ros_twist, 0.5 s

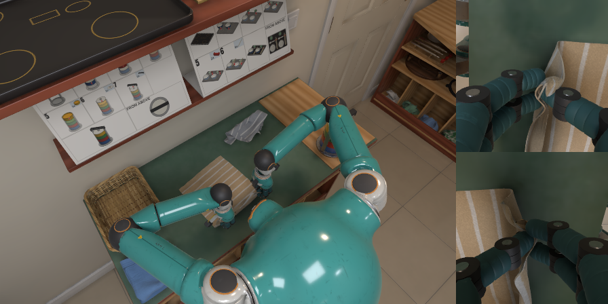R 310 -104 75, 0 0 -100, -99 -16 0, 0, tips 0 -7 146, 12 3 147, -12 4 147. L 287 82 68, -1 -1 -100, 98 17 -2, 0, tips 0 14 143, 12 3 144, -12 2 144. Base. Camera -78 271 1148, 48 -29 -83, -55 -84 -3

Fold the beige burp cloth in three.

right_twist: {linear: {x: 0.110, y: 0.018, z: 0.101}, angular: {x: 0.01, y: -0.12, z: 0.00}}
right_gripper: {position: 0.000}
right_thumb: {thumb_x: 0.000, thumb_y: 0.000, thumb_z: 0.000}
right_index: {index_x: 0.000, index_y: 0.000, index_z: 0.000}
right_middle: {middle_x: 0.000, middle_y: 0.000, middle_z: 0.000}
left_twist: {linear: {x: 0.106, y: 0.019, z: 0.096}, angular: {x: 0.02, y: -0.14, z: 0.00}}
left_gripper: {position: 0.000}
left_thumb: {thumb_x: 0.000, thumb_y: 0.000, thumb_z: 0.000}
left_index: {index_x: 0.000, index_y: 0.000, index_z: 0.000}
left_middle: {middle_x: 0.000, middle_y: 0.000, middle_z: 0.000}
cmd_vel: {linear: {x: 0.000, y: 0.000}, angular: {z: 0.000}}
